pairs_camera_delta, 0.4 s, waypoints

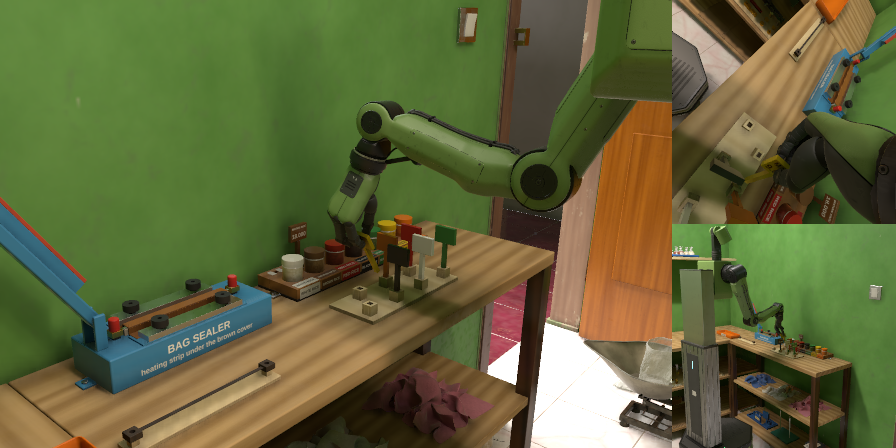R 45 24 1205, 15 64 75, -68 62 -39, 5, tips 15 35 124, 24 55 125, 7 56 125, -10 41 59. Base. Camera 1320, 1 -95 -30

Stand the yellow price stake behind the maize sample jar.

position x=-7 y=-9 z=+14 rotation rx=+0.9 ry=+4.6 rz=+4.0 grip=-5 thumb thumb_x=+0 thumb_y=+9 thumb_z=-3 index index_x=-1 index_y=-5 index_z=-1 middle middle_x=-1 middle_y=-4 middle_z=-2 ring ring_x=+0 ring_y=+1 ring_z=-2 | base forward=+0 left=+0 turn_left=+0.0
